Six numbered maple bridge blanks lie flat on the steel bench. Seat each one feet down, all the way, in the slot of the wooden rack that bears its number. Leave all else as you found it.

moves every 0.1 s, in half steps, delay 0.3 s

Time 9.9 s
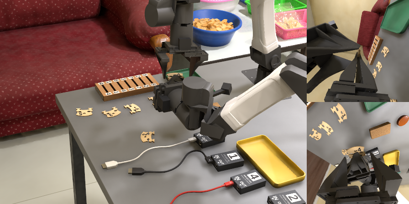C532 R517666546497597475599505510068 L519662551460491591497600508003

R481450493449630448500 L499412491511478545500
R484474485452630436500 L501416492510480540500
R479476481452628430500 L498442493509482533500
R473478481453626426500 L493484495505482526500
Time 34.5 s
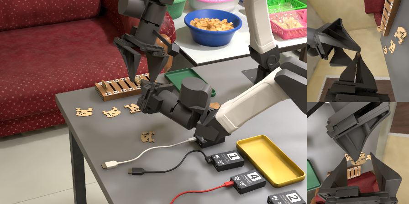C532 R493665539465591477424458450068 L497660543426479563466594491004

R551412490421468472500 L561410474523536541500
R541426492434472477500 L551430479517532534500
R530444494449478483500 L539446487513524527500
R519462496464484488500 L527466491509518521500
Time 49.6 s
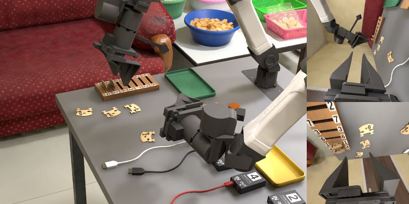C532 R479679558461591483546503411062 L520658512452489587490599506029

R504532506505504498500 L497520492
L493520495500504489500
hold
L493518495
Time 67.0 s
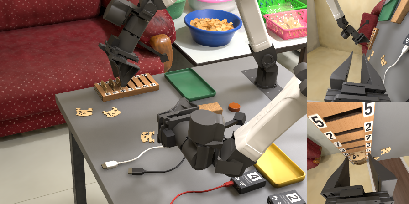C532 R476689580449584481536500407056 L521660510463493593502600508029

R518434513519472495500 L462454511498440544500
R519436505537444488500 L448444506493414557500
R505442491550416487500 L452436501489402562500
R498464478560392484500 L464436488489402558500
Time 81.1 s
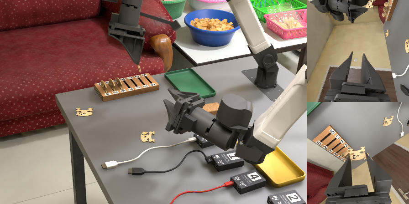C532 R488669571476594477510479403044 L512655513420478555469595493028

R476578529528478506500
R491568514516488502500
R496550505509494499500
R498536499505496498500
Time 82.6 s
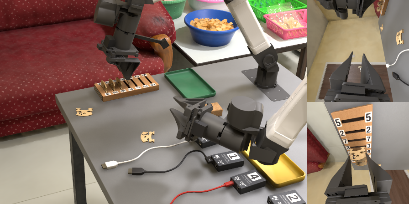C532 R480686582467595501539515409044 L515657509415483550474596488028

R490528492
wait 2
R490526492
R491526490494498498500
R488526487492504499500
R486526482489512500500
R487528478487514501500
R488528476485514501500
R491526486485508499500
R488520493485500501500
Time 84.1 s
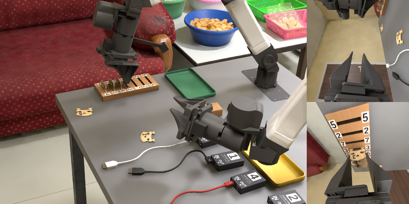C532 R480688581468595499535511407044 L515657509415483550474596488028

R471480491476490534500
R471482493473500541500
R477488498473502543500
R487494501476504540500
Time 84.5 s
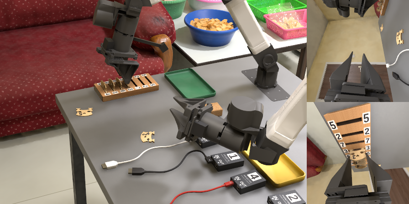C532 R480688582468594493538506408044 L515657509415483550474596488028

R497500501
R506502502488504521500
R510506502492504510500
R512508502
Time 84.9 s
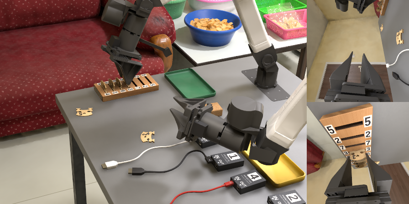C532 R480689582457589485537502407044 L515657509415483550474596488028

R512508502494504498500
hold
hold
R512508502495504496512
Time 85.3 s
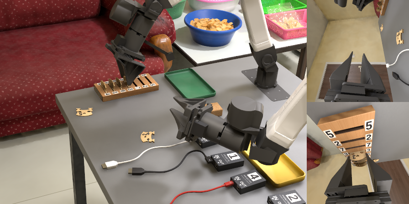C532 R481690583450585482537502407044 L515657509415483550474596488028

hold
hold
hold
R512500502497502497506 L504486489498498499500
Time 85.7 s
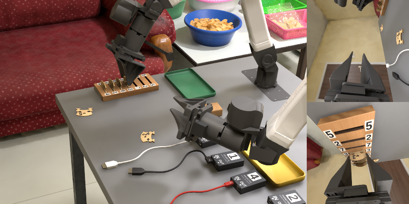C532 R481690583450585482537502407055 L515657509415483550474596488028

R522468504500496496500 L523476490504514501500
R532436501505488493500 L546466486507532503500
R537426476515472482500 L564468467510546502500
R527420442526452476500 L576472448511552500500
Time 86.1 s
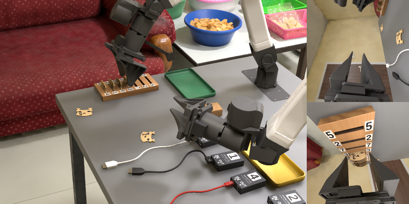C532 R481690583450585482536502407062 L515657509415483550474596488028

R511426397535432475500 L573472442509546499500
R511458361541416471500 L566474446506538500500
R535510348547410460500 L554472465
R557540352554406454500 L541470482502520505500
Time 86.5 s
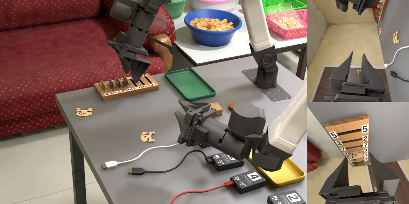C532 R484684581457588482543502410062 L519658504421484560475597494028

R571550358554406459500 L529470492
R576546362554406465500 L522472500502508507500
R582546371549410472500
R583550384545416477480
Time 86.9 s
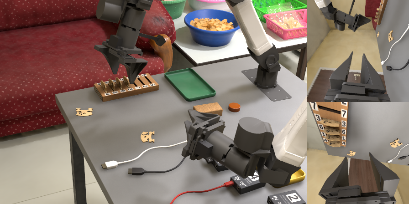C532 R481676555469593481575512435062 L524658495428485568478598498028

R573556410540432479500 L513472499
R559558437532448482500
R534554466525466486500
R519546490
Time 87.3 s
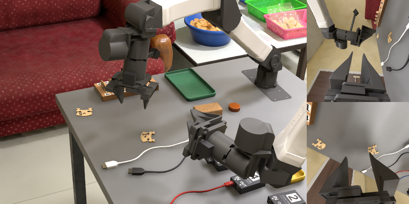C532 R490682530485598489596512475060 L525658495430485569478598499028

R505530504
R497516507509496499500
hold
hold
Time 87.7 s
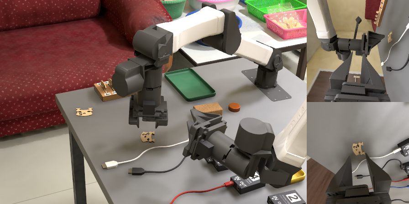C532 R498690519493600497600507496042 L525658495430485569478598499028

hold
R488532510504500500500
R480552514504502500500
R479566516504506500500
R481568516504508500500
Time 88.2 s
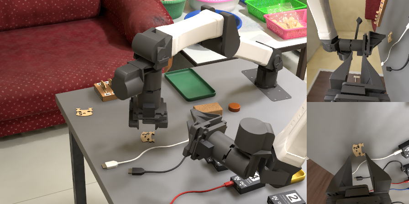C532 R498690520494600498600506497042 L525658495430485569478598499028

R479538511500508506500
R480506503494508510500
R485496499494506510500
R488490498495506509500
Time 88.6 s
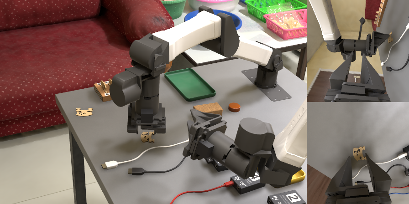C532 R497695521495600499600505496042 L525658495430485569478598499028

R490494498
hold
R490494498495504507483
hold
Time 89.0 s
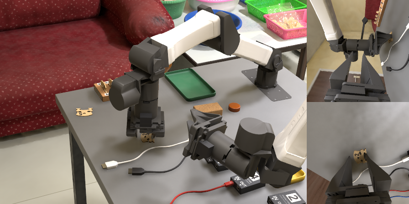C532 R496698521494600499600506495042 L525658495430485569478598499028

hold
R485494499497504507495
hold
hold
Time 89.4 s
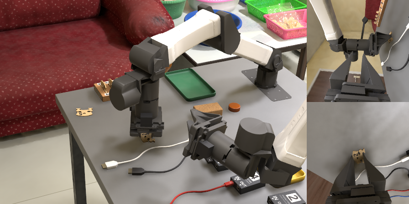C532 R497698521495600499600505495028 L525658495430485569478598499028

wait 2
R491488490495498509500
R495482485493494512500
R504482491493492512500
R510482502
R514484508497494507500
R513484505
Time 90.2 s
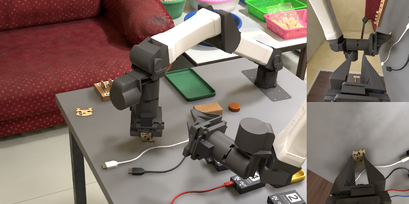C532 R497698521494600498600506495027 L525658495430485569478598499028

R506484500498494506500
R503482497498496506515
R503480499500498506500
R506474500499506504500
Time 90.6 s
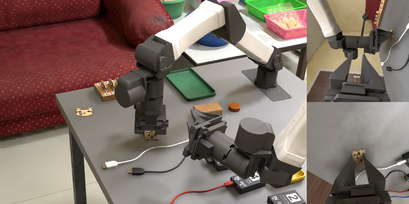C532 R500698523493600498600507496027 L525658495430485569478598499028

R509456510499530504500
R512438520497560503500
R517424522492598503500
R516416515490628505500
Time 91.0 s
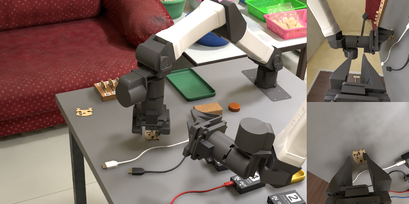C532 R500698523493600498600507495042 L525658495430485569478598499028

R514422509487648506500
R512432507487656506520
R511444500488658504500
R508452495488654504500
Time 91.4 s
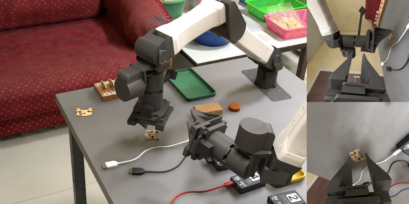C532 R503694525494600499594505467042 L525658495430485569478598499028

R503458493490642505500
R498466495492628503500
R487470495491606507500
R481478495490582509500
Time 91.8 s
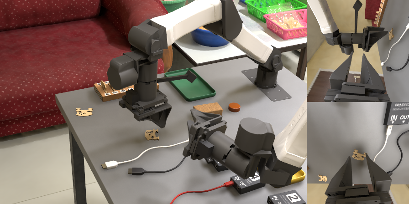C532 R505690526495600500547503412042 L525658495430485569478598499028

R482486497493556508500
R482490495
R484488498495520509500
R487486501496510509500
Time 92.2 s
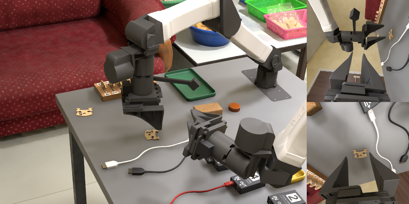C532 R504689525494600500503500400062 L525658495430485569478598499028

R488484504497506507500
hold
R488478504
hold
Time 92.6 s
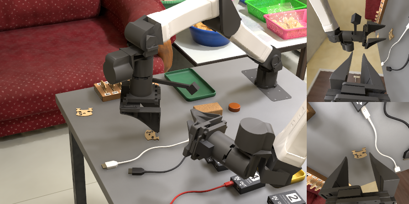C532 R503690524494600500495499400062 L525658495430485569478598499028

R489484502497502507500
R497516492497492501500
R504548484497482497500
R505566481498478495500
R506576483498478493500
R509576488501484492500
R512570492
R513560494503492493500
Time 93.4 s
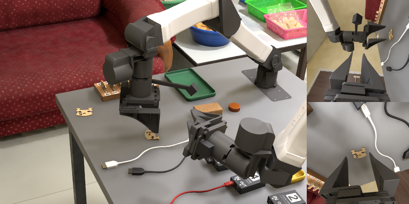C532 R503692523493600498498498400062 L525658495430485569478598499028

R512552496
R512546496502494494500
R512544496503494493480
hold
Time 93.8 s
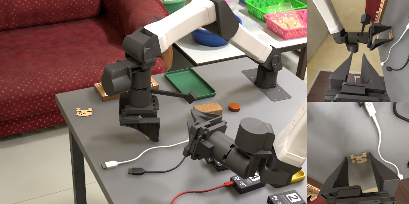C532 R503699523495600499502499400062 L525658495430485569478598499028

hold
R512544496503496493495
hold
hold
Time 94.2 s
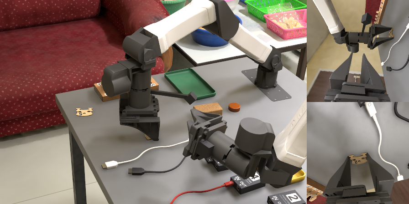C532 R503699523495600499503499400049 L525658495430485569478598499028

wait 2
R501478503498516499500 L511474500502502507500
R490418509492540503500 L505478504502500505500
R482380525490576509500 L480500518500496500500
R472352539487608517500 L452524537498492493500
R451332545476630529500 L425536568499490491500
R441336552469640535500 L404548598498490489500
R452370559468632528500 L400562620
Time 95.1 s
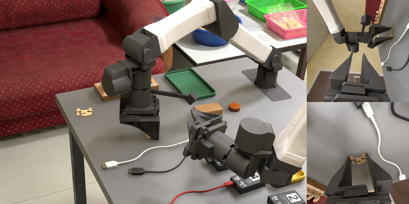C532 R503698523496600500497500400045 L525658495430485569478598499028

R457410556470620523500 L405566631
R464442548475598516500 L415558628496492488500
R473460543480576514500 L426550620495492490500
R480468535485554511500 L442544602495494490500
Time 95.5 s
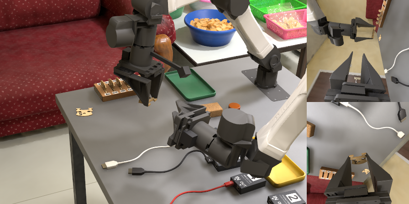C532 R498674531482598494442485420045 L516659508429484569477597500028

R486470525 L453538583495494492500
R489474517494520510500 L463534558497496492500
R492478510 L470532538496496494500
hold
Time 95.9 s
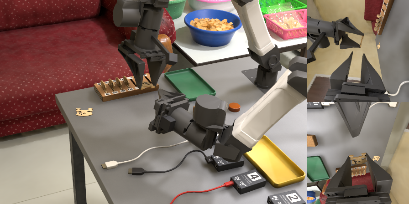C532 R496669538476597494417476449045 L506662528430484570478598501028

R495486509499506508500 L482532508
L486532503496496494500
L488530504
hold
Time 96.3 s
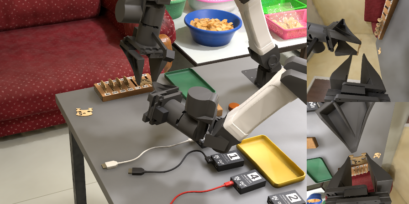C532 R495667539475597494415475455045 L503662535430484570478598501028

hold
R495480509 L485532511494496493500
L479534520495496492500
L473536532493496491500
L471538542
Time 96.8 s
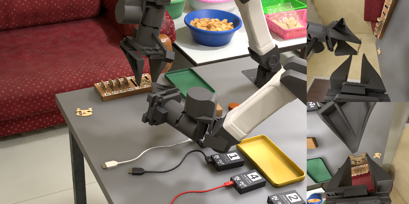C532 R495668539475597494414475455045 L503662535430484570479598501028

L472540545
L475540544
L479538533495498492500
L483534523
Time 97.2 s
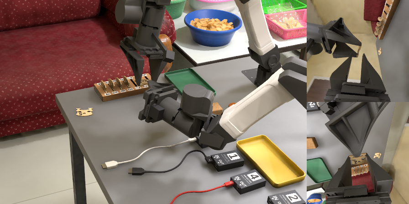C532 R495668539475596494414474455045 L500662538430485569479598500028

hold
hold
hold
hold
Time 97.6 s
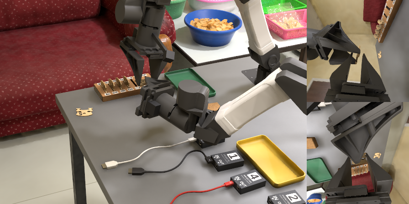C532 R495668539475596494414474455045 L499662543430485570480598500028

L491532507496498494472
hold
hold
hold
hold
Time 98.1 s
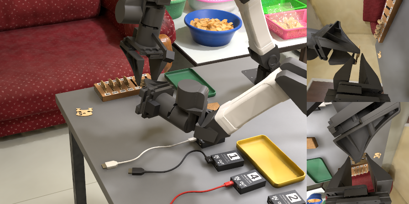C532 R495668539475596494414474455045 L499662543430486570480598500008

hold
R495482509499504508511
hold
hold
hold
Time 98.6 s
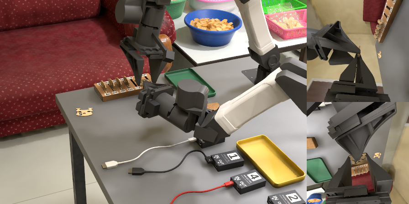C532 R495668539474596494414474455045 L499662543430486570480598500003

R504472500488498504512 L504500500501502503500
R520458486467490496500 L528444487513510518500
R536434479440480488500 L553402480521520529500
R551406479415474480500 L576376474527530540500
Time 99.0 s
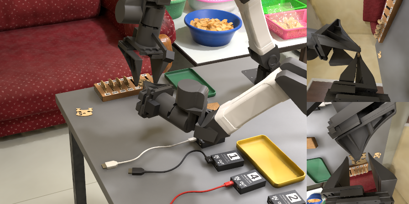C532 R495668539474596494415474455066 L499662543430486570480598500003

R559390486403472478500 L580372475530534546500
R567386492402474477500 L568384474532534546500
R570396495412474479500 L556402477528530543500
R565414497427478483500 L546422479522526536500
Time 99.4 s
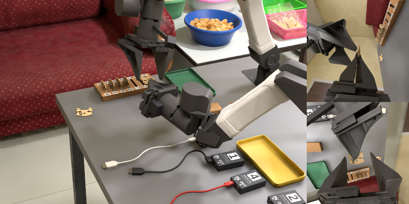C532 R498664539480595478414472457068 L502660542434480572476597504003

R552434498445482487500 L535444486517520528500
R540454501461488491500 L523472490
R530468501476492495500 L513496494
R523478502 L503510497
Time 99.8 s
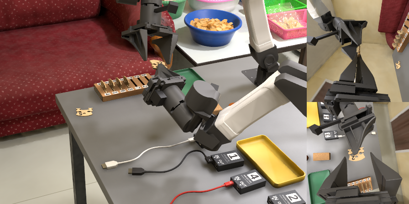C532 R503652540493579439414465463068 L509646539449460576460589521003

R518482503494496500500 L499514497501504503500
R516486504496498500500
hold
L499512497
